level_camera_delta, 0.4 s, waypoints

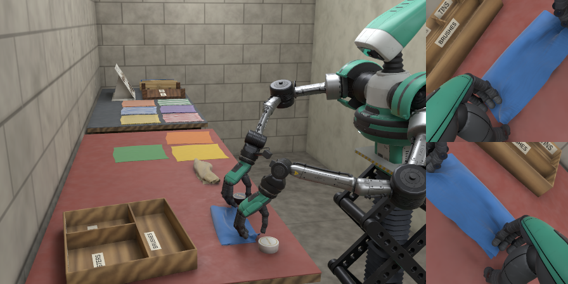R 97 609 1362, 18 98 1, -90 17 -41, 36, tips 15 21 124, 21 72 125, 4 72 125, -13 73 121, -28 75 109. L 125 610 1151, 16 99 3, 98 -16 -9, 36, tips 15 -22 124, 21 -72 125, 4 -72 125, -13 -73 122, -28 -75 110. Base. Camera 641, 0 28 96, 100 0 0

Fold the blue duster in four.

R509484502499498502501t500500500i500500500m500500500r500499500l500500500 L506485506499511502503t500502500i500498500m500498500r500498500l500498500 B500500500
